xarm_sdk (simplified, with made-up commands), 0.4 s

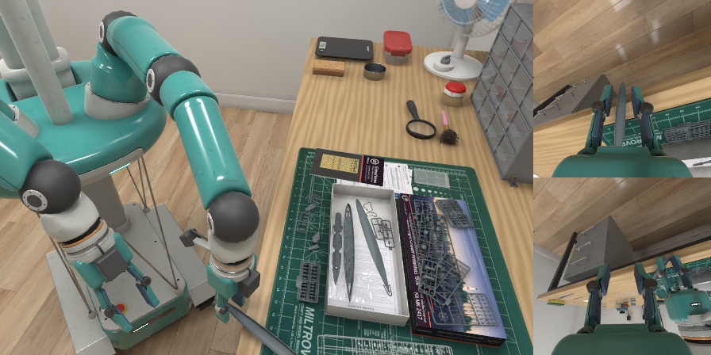R 627 -29 844, 41 13 -90, -29 96 0, 40. L 669 113 770, -1 -9 -100, -30 95 -8, 30. Camera 978 -24 1402, -60 41 -69, 57 82 0
right.set_servo_cartesian([626.6, -28.8, 843.6, 179.8, 25.7, -163.1])
right.set_gripper_position(352)
left.set_servo_cartesian([668.7, 113.1, 769.6, -175.4, -2.0, -162.5])
left.set_gripper_position(267)

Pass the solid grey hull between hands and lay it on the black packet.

left.set_servo_cartesian([668.8, 113.7, 780.6, -175.3, -2.0, -162.5])
left.set_gripper_position(266)
